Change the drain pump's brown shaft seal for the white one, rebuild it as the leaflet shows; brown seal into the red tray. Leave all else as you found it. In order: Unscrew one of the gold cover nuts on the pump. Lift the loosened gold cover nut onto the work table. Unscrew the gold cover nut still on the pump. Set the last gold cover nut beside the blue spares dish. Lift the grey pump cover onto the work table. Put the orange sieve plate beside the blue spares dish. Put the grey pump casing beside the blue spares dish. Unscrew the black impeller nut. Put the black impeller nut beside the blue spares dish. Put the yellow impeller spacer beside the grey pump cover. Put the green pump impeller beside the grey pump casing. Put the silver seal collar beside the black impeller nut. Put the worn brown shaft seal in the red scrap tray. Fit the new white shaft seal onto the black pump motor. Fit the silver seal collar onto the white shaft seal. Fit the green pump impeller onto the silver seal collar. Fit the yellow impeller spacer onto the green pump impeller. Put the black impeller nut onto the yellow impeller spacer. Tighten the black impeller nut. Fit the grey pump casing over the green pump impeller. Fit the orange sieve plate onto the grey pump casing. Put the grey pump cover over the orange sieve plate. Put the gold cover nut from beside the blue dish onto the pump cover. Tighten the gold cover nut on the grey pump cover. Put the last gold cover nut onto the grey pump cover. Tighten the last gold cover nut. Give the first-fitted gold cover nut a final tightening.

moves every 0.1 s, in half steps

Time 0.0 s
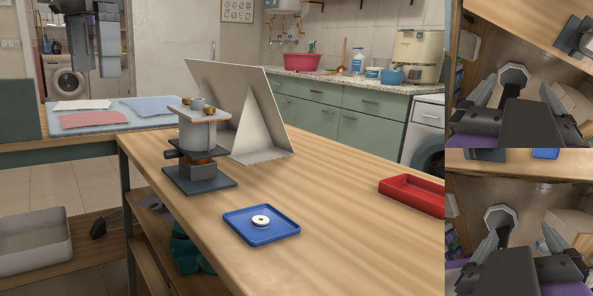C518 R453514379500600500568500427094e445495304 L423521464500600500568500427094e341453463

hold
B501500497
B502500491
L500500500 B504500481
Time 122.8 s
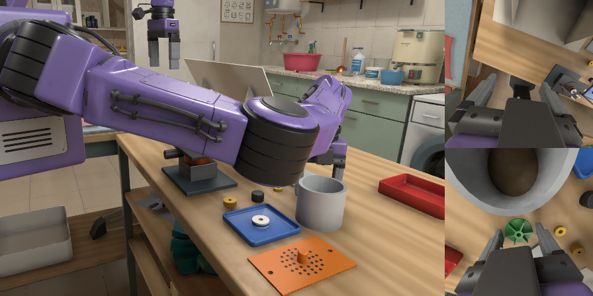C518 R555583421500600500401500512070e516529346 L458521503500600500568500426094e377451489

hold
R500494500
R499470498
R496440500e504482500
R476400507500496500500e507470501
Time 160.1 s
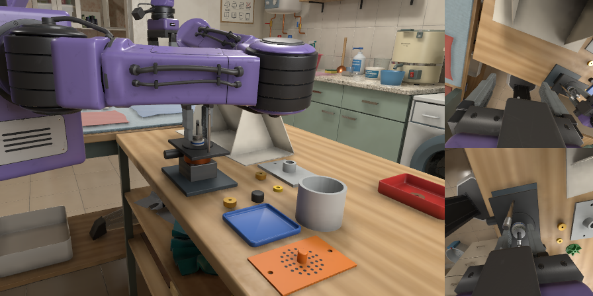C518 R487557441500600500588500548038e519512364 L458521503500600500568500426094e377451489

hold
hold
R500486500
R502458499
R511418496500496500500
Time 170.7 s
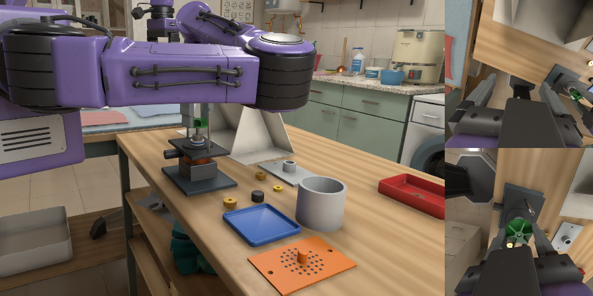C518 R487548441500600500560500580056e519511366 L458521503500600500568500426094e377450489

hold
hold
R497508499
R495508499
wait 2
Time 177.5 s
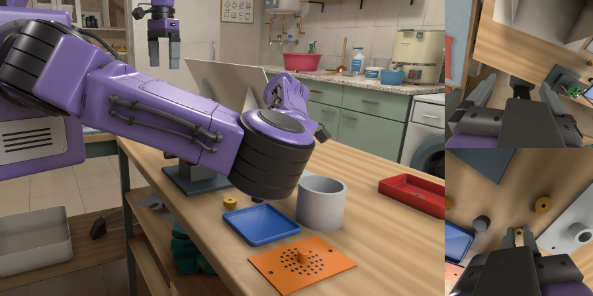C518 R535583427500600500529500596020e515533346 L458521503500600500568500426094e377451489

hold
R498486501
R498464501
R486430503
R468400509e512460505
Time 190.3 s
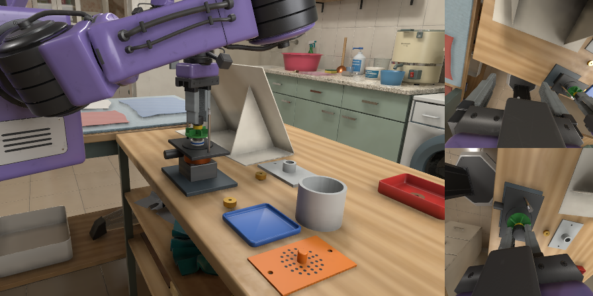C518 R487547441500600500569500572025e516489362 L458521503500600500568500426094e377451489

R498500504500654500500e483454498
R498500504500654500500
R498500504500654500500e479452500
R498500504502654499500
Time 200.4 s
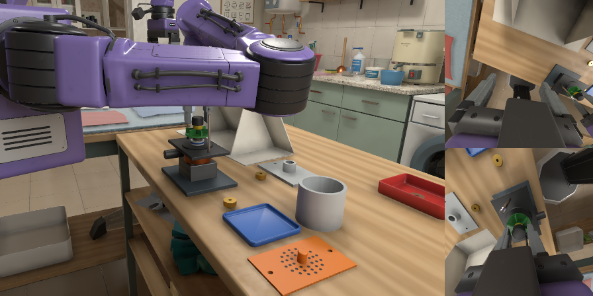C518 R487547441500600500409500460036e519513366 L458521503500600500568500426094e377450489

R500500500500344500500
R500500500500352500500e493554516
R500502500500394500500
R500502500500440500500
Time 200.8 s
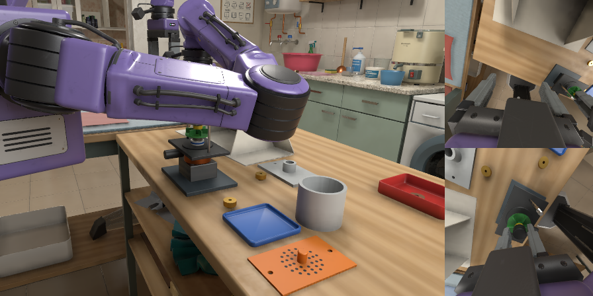C518 R487547441500600500461500408036e518522369 L458521503500600500568500426094e377451489

hold
hold
hold
hold
R500500500500504500464
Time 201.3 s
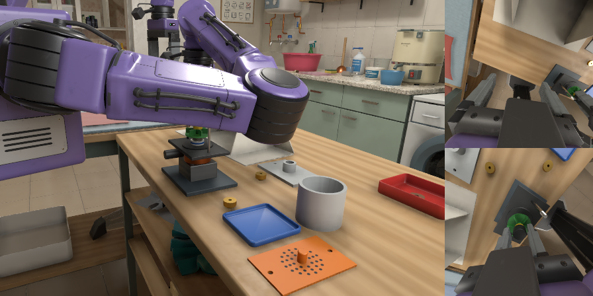C518 R487547441500600500466500406036e518523369 L458521503500600500568500426094e377451489

R500500500500512500500
R501500502500554500500
R501500502500600500500
R501500502500636500500e506450487
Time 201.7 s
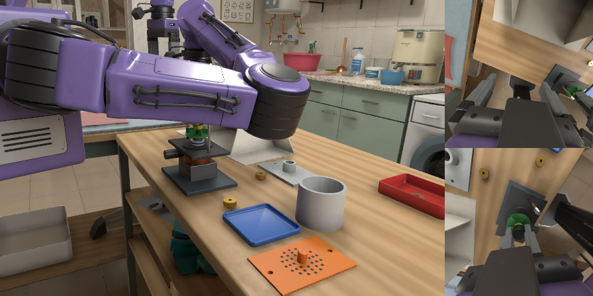C518 R487547441500600500446500416025e518520368 L458521503500600500568500426094e377451489

R501500502500650500500
R500500500500654500500e505448485
R500498500500656500500
R500498500500656500500e500450488
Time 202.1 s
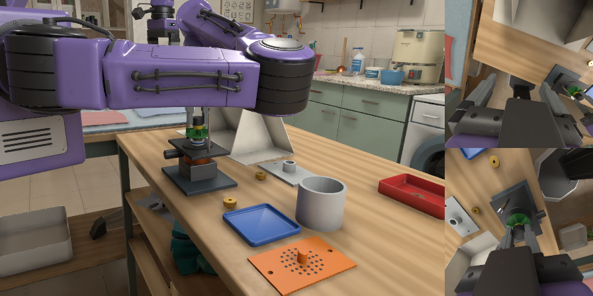C518 R487547441500600500401500487025e519511366 L458521503500600500568500426094e377451489

R500498500500656500500
R498498501500656500500
R498498501498656501500e495446491
R498498501500656500500
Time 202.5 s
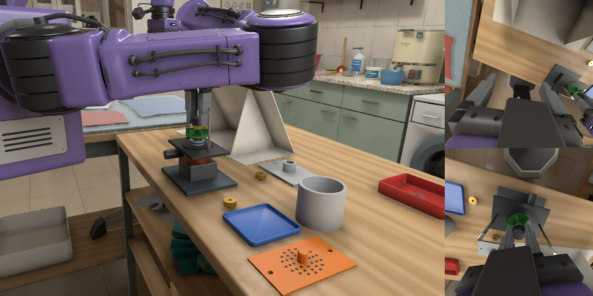C518 R487547441500600500427500568025e519502364 L458521503500600500568500426094e377451489

R498498501500656500500e493456492
R497498502500656500500
R497498502500656500500e491456496
R497498502500654500500
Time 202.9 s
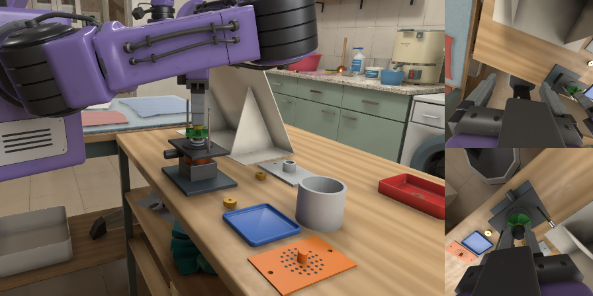C518 R487547441500600500507500600025e517495363 L458521503500600500568500426094e377451489

R497498502500654500500e488454495
R497498502500654500500
R498498504500656500500e485452497
R498498504500656500500
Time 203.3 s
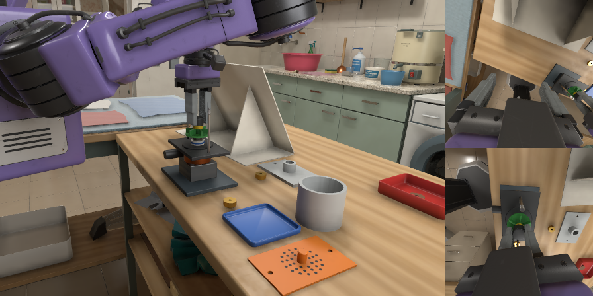C518 R487548440500600500581500559025e515487362 L458521503500600500568500426094e377451489

R498498504500656500500e479452500
R498498504500656500500
R499498505500656500500e475450500
R499498505500656500500
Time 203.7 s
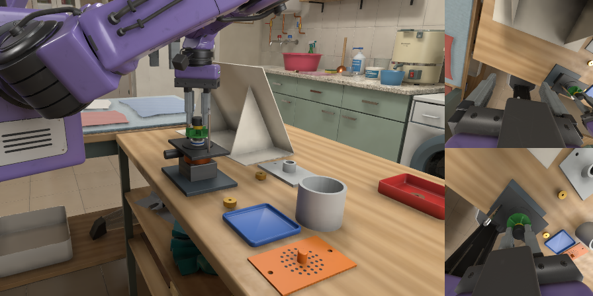C518 R487548440500600500597500474025e511478362 L458521503500600500568500426094e377451489

R500498504500656500500e470446503
R500498504500656500500
R500498504499648498500e465448506
R502498503499606498500 L501502502
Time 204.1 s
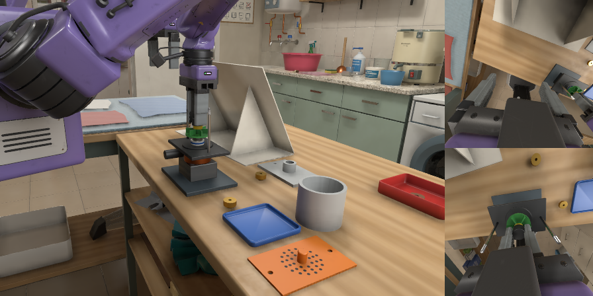C518 R487548441499600500542500409025e506469363 L458521503500600500568500426094e377451489

R502498503499558498511
hold
R500498500500494500500
R499500498500452500500
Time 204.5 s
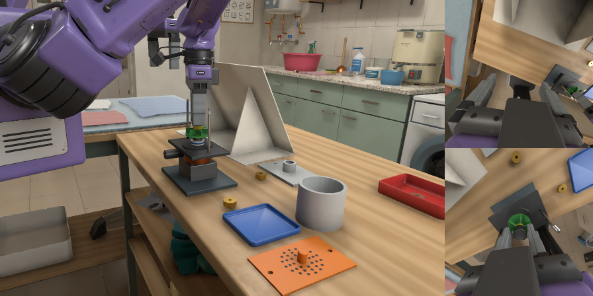C518 R487547441500600500518500402036e504467363 L458521503500600500568500426094e377451489

R499500498500406500500e527536494
R499500498500372500500
R500500500500358500500e536554495
R500500500500354500500
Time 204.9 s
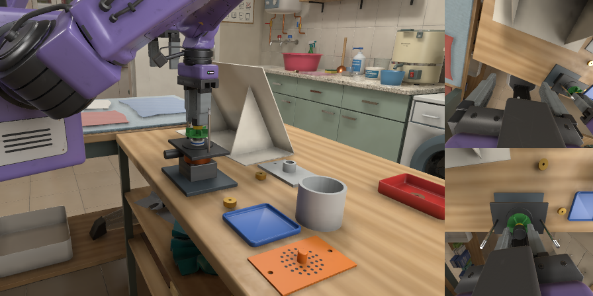C518 R487547441500600500571500429036e509473362 L458521503500600500568500426094e377451489

R500500500500354500500e530554499
R500500500500354500500
R500500500500354500500e525552500
R501500502500354500500
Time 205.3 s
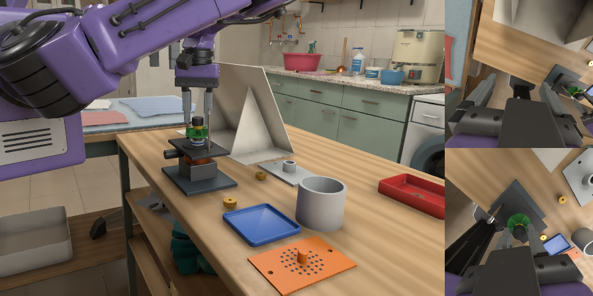C518 R487547441500600500600500505036e513482362 L458521503500600500568500426094e377451489

R500500500500354500500e520550502
R500500500500354500500
R500500500500354500500e515548503
R500500500500354500500
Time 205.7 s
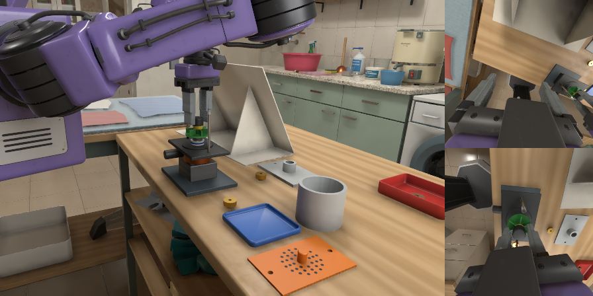C518 R487547441500600500564500577036e516489362 L458521503500600500568500426094e377451489

R500500500500354500500e514548504
R500500500500354500500
R500502500500354500500
R500502500500354500500e508546507
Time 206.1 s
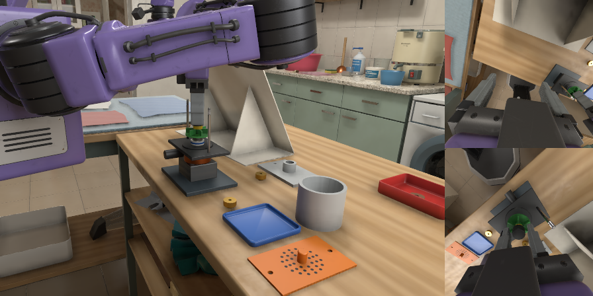C518 R487547441500600500486500599036e518496363 L458521503500600500568500426094e377451489

R498500501500354500500
R498500501500354500500e507550508
R500500500500354500500
R500500500500354500500e505554509
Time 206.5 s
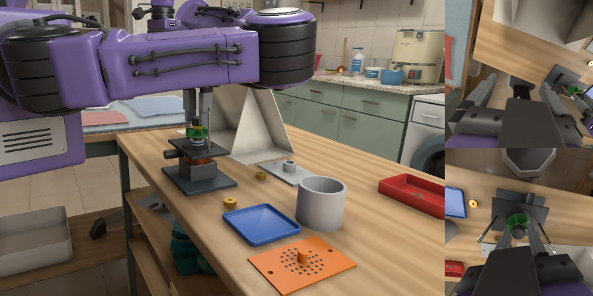C518 R487547441500600500418500557036e519504365 L458521503500600500568500426094e377451489

R500500500500362500500
R500500500500402500500
R500502500500446500500
hold
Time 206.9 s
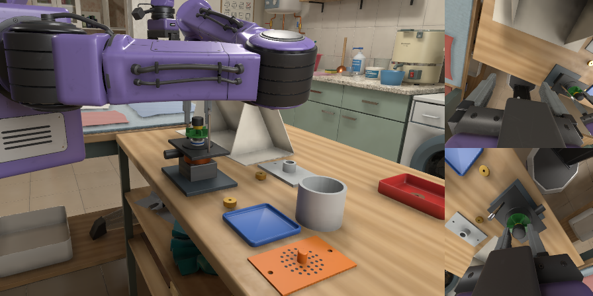C518 R487547441500600500400500498036e519510366 L458521503500600500567500426094e377450489

hold
hold
hold
R500500500500502500464
R500500500500512500500
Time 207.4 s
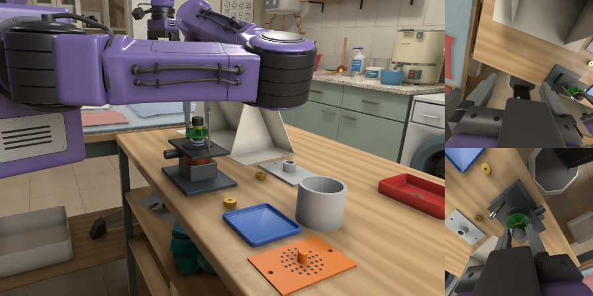C518 R487547441500600500400500495034e519510366 L458521503500600500568500426094e377450489

R500500500500550500500
R499500498500594500500e500470491
R499500498500628500500
R499500498500644500500e497458490
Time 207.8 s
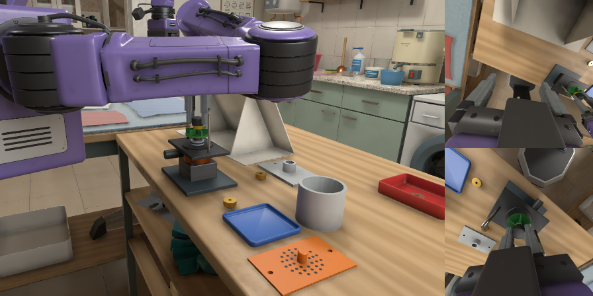C518 R487547441500600500407500536026e519506365 L458522503500600500568500426094e377451489

R497500499500648500500
R497500499500650500500e495456491
R497500499500648500500
R496500500500648500500e492454493
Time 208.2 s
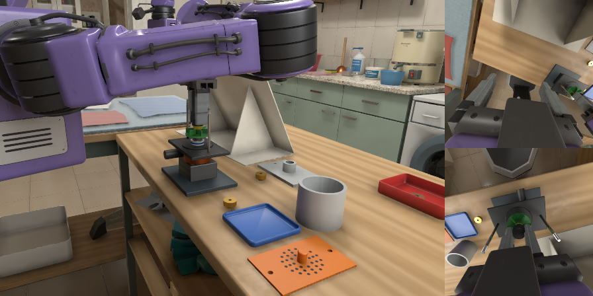C518 R488547441500600500464500593026e518499363 L458521503500600500568500426094e377451489

R497500502500648500500
R497500502500648500500e489456497
R497500502500650500500
R495500503500650500500e487458498
